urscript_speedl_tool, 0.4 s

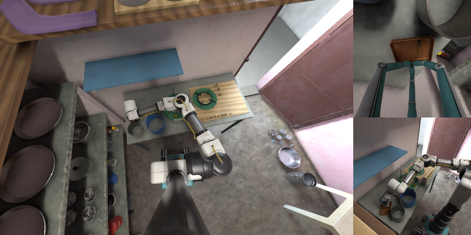R -400 1000 431, -27 93 23, -95 -22 -21, 4, tips 0 -9 199, 7 4 199, -7 4 199. Base. Camera 1076, 0 93 36, 100 0 0

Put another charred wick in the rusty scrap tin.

speedl(in_tool([0.013, -0.005, 0.046, -0.01, 0.00, 0.01]), a=5)
rq_move(255)
set_thumb([0.000, 0.000, 0.000])
set_index([-0.003, 0.003, -0.003])
set_middle([0.003, 0.003, -0.003])
set_base([0.000, 0.000, 0.000])
